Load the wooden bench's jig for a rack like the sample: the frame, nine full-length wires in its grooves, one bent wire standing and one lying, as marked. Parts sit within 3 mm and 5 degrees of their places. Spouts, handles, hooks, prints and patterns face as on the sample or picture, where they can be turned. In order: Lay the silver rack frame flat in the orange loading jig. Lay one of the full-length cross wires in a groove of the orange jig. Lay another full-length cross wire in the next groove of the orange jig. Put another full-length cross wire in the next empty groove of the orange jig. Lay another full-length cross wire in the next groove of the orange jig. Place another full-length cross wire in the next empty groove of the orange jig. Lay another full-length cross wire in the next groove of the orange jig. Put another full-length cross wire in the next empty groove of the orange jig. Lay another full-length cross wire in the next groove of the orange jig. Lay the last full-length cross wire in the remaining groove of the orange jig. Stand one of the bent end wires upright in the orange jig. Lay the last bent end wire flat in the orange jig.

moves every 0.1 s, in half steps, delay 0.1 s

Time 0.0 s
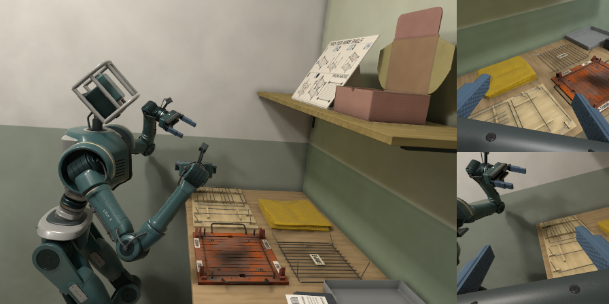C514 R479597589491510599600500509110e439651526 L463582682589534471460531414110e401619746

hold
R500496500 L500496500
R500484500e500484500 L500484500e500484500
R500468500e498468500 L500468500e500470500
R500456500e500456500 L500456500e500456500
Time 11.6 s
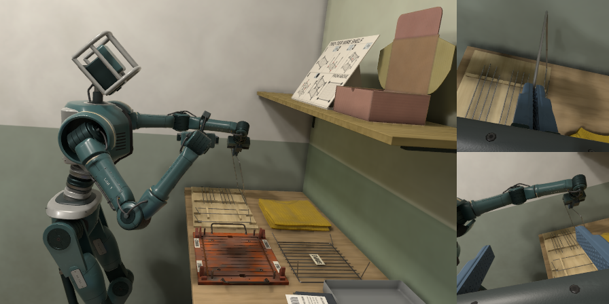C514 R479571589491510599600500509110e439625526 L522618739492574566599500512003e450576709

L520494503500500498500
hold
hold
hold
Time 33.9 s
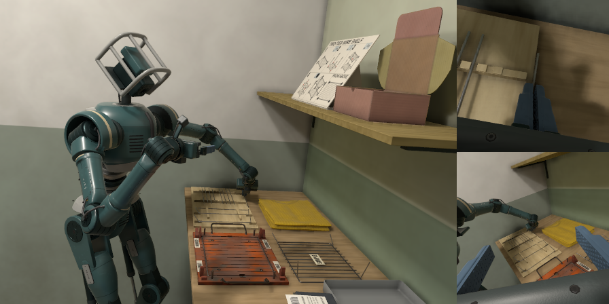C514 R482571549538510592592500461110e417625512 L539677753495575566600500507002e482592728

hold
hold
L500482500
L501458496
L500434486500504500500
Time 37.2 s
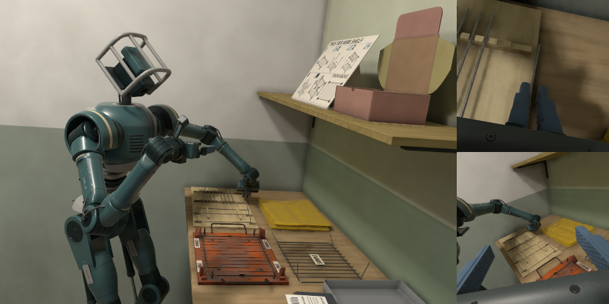C514 R482571549538510592592500461110e417625512 L540676741496574567600500506011e483593727

hold
L500504500
L500504500498502500489
hold
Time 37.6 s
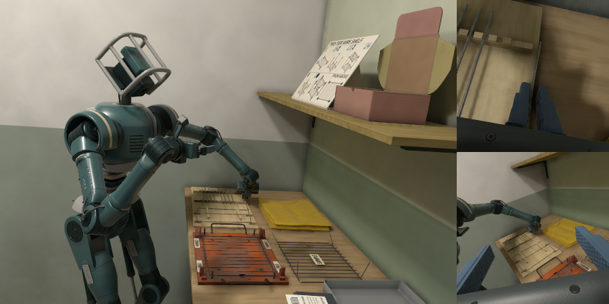C514 R482571549538510592592500461110e417625512 L540677741496574567600500506011e484594726

hold
hold
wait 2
L504484501
L506460499
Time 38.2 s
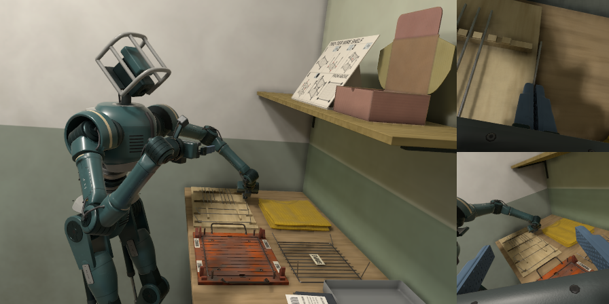C514 R482571549538510592592500461110e417625512 L540677741497574567600499506002e484594726

L503432492500502500500
L500422476500506500500
L496442443500518502500
L495468412500528502500
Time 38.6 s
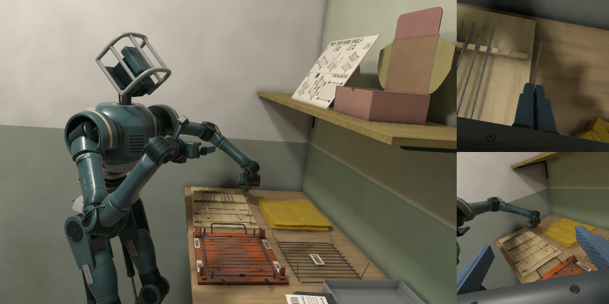C514 R482571549538510592592500461110e417625512 L540664738499575566600499503002e481588730

L495488396500532500500
L494498392500534500500
L494502392500534500500e524514477
L494504392500534500500e526516474
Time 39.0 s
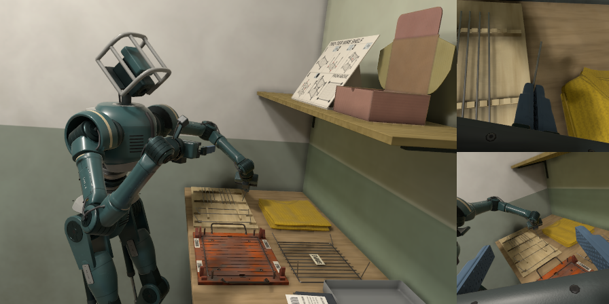C514 R482571549538510592592500461110e417625512 L539660717514575565598500479002e482589729

L494502390500534500500e529516470
L492502390500534502500e529522466
L492500392500534500500e530524460
L492502390500534500500
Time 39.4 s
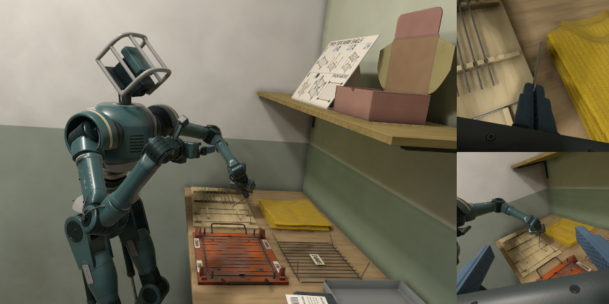C514 R482571549538510592592500461110e417625512 L538660693530575559589500455002e488592722

L494502390498534500500
L493502388498536502500
L492500390500534502500
L492500390500534500500e534512436
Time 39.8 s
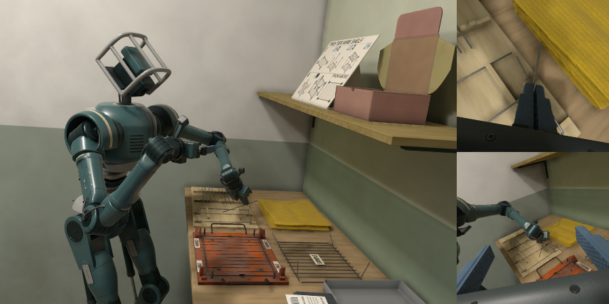C514 R482571549538510592592500461110e417625512 L536660668545575549574500432002e495598712

L493502388500534500500e541492429
L493502388498534500500e540484425
L490500389498534500500e536480422
L490500389500536500500e528488421
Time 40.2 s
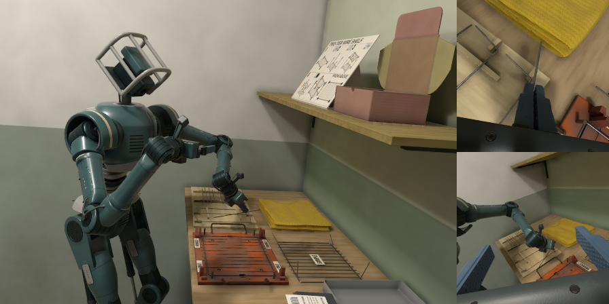C514 R482571549538510592592500461110e417625512 L534661644556575536554500416002e503598696

L490500389500534500500e517502426
L490502389500534502500e511506429
L489504395500532502500e506508432
L492508408498528500500e503506440
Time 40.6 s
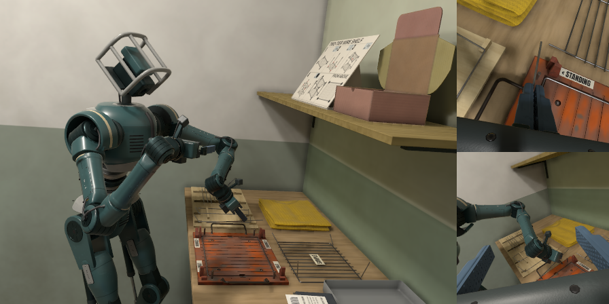C514 R482571549538510592592500461110e417625512 L532661619563575520530500405002e508598679

L493518436498520500500
L497524465500512500500
L498518488
hold
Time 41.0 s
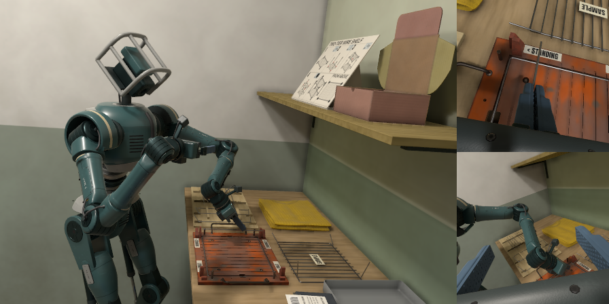C514 R482571549538510592592500461110e417625512 L531664604565575510515500401002e508600669

L500502500
hold
L500502500
L498514502498502500500
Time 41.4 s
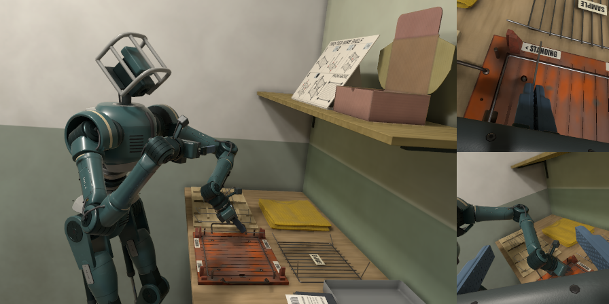C514 R482571549538510592592500461110e417625512 L531665604565575509514500401002e508600669

L496528501
L498538502500500502500
L500540502
L498534502
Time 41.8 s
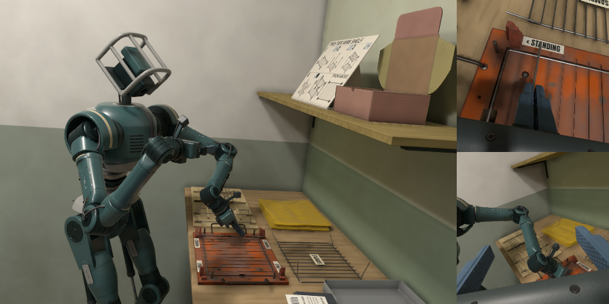C514 R482571549538510592592500461110e417625512 L530671604565575508514499401002e507603668

L498524500
L500512500
L500506500500500500510
L500502500500500500506
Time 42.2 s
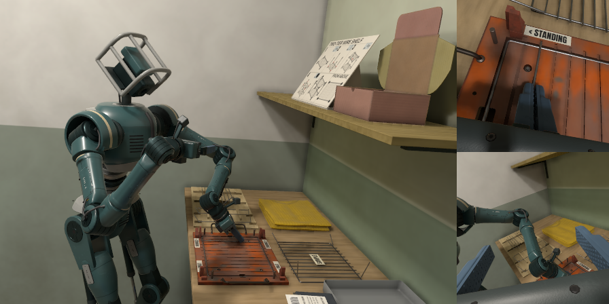C514 R482571549538510592592500461110e417625512 L530676604565576508514499401002e506606668

hold
hold
hold
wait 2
L500480500500500500504
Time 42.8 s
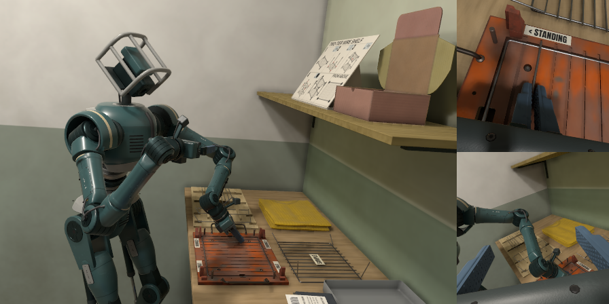C514 R482571549538510592592500461110e417625512 L530676604565576508514499401006e506606668

L502458502
L502440516500496500500
L500436538500490500500e511466532
L502448569500482500500e509466550
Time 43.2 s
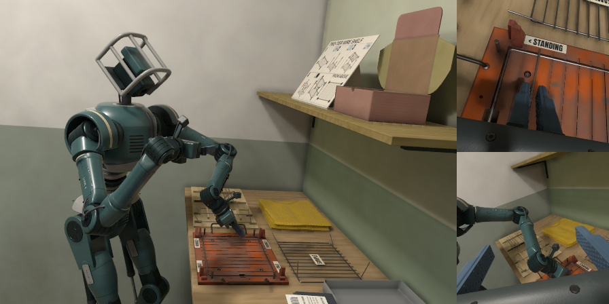C514 R482571549538510592592500461110e417625512 L530668605565576509515499401010e507602670

L500470593500474500500
L498486605500472500500
L500492607502472498500
L500492607502470498500
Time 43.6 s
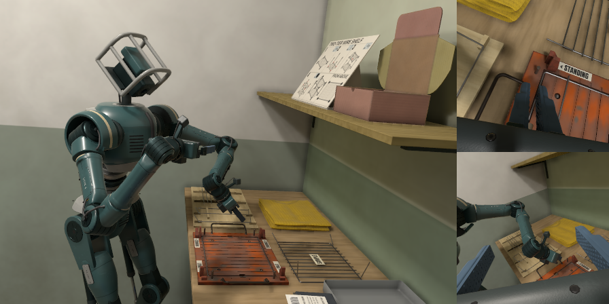C514 R482571549538510592592500461110e417625512 L530660624562576519531499405010e508597684

L498492607502470500500
L498492607502472500500
L498492607502472500500e473478571
L498494607500470500500e469474570
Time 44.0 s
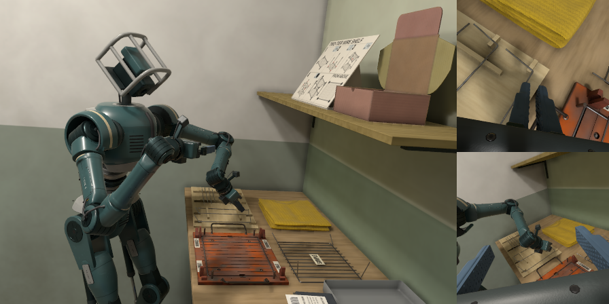C514 R482571549538510592592500461110e417625512 L530658648557575534551500414010e503595701

L498492605500470498500
L498492607502470498500
L498492607502472500500
L496492607502472500500
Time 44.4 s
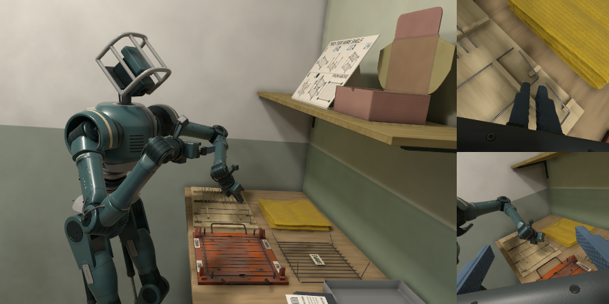C514 R482571549538510592592500461110e417625512 L529657671548575546569499428010e495590716

L496492607500472500500
L496492605500470500500
L497492603502470500500
L497492603502472498500
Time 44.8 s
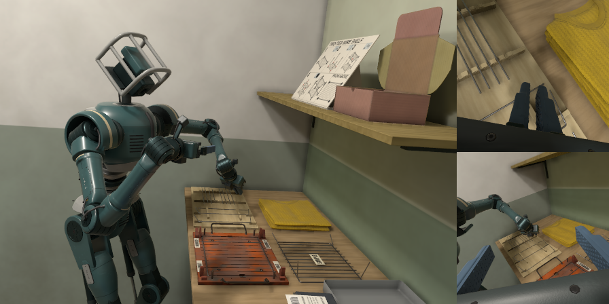C514 R482571549538510592592500461110e417625512 L528655695537575555583500445010e483584729

L496492605502472498500
L496492607502472500500
L496492605500472500500
L496492594500474500500
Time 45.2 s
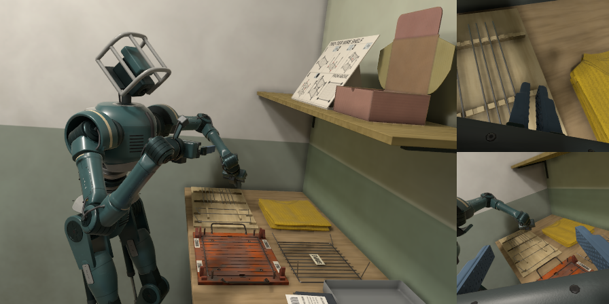C514 R482571549538510592592500461110e417625512 L528653718524574563593500464010e473579736

L496494582502476500500
L496496564502482500500
L499496544500488498500
L499498522
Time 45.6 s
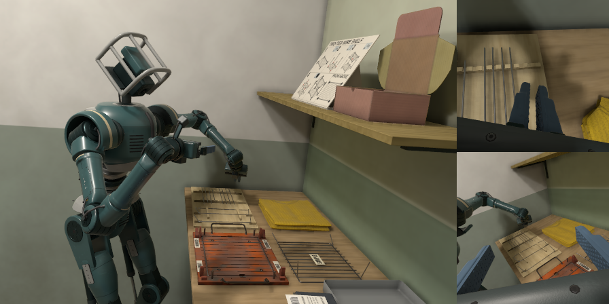C514 R482571549538510592592500461110e417625512 L527652737513573567598500481010e467576740

L499498508500498500500
hold
hold
B500500501
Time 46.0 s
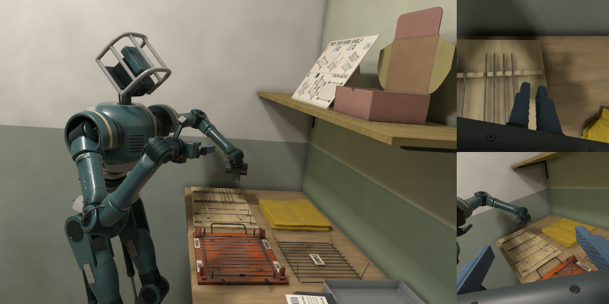C514 R482571549538510592592500461110e417625512 L527652740511573567599500484010e466576740

B501496507
B502489518
B503481531
B504474541
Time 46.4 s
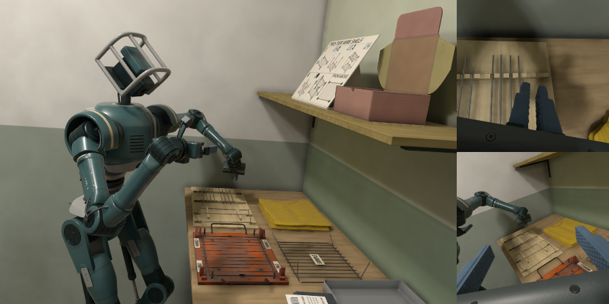C514 R484571550535510593594500465110e419625510 L522652741509574567599500488010e463576740

B505471547
B505470549
B505470548
B505473544
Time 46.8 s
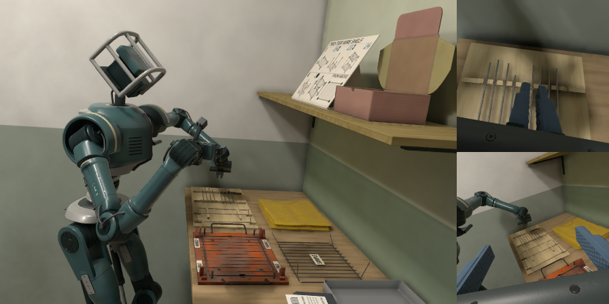C514 R491571550521510597598500479110e431625502 L500652745499573568600500502010e443576735

B504478536
B502485525
B501493512
hold
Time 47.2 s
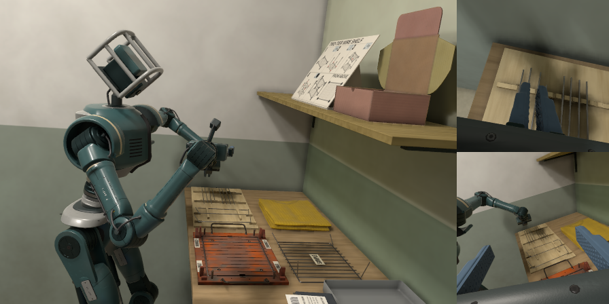C514 R495571550511510599599500489110e443625496 L486651745492573568599500512010e428576729

hold
hold
hold
hold
hold
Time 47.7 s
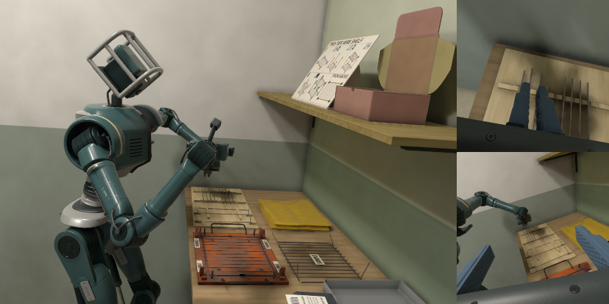C514 R495571550511510599599500488110e443625496 L486652745492573567599500512010e427576729

L500522500
L498542498500498500500
L498548498
L499544496
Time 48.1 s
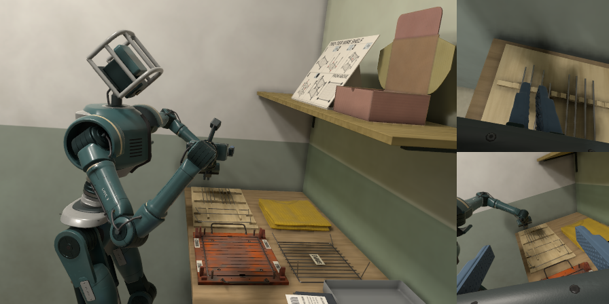C514 R495571550511510599599500488110e443625496 L486657745491573567599500513010e429577729

L498526498
hold
hold
hold
L501514504496500499500
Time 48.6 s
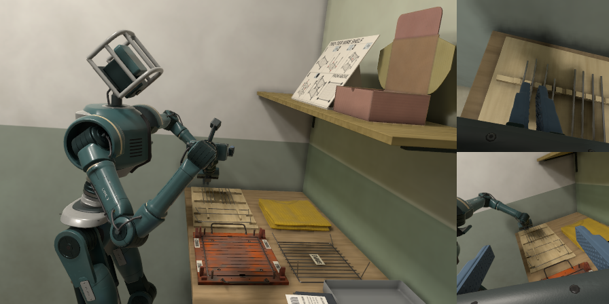C514 R495571550511510599599500488110e443625496 L485662745491573567599500513010e432579728

L503532507492500499500
L503542505492500499500
L502544502492500499500
L500536502
